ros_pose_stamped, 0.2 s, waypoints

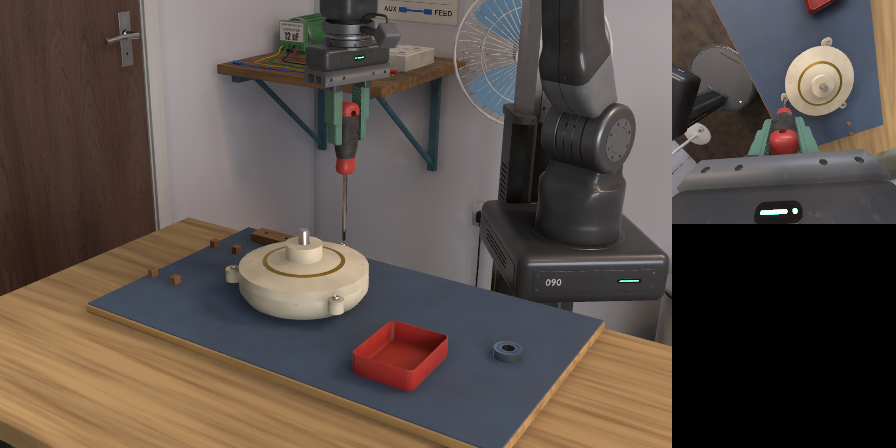R 302 -430 228, -1 0 -100, 57 -82 -1, 31. Camera 1434 -517 529, -93 6 -36, 6 100 1
pose: {position: {x: 0.3020, y: -0.4297, z: 0.2280}, orientation: {x: -0.954, y: -0.300, z: 0.004, w: 0.002}}
gripper: {position: 0.0315}

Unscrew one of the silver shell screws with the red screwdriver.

pose: {position: {x: 0.3028, y: -0.4310, z: 0.2276}, orientation: {x: -0.998, y: -0.061, z: 0.001, w: -0.001}}
gripper: {position: 0.0218}
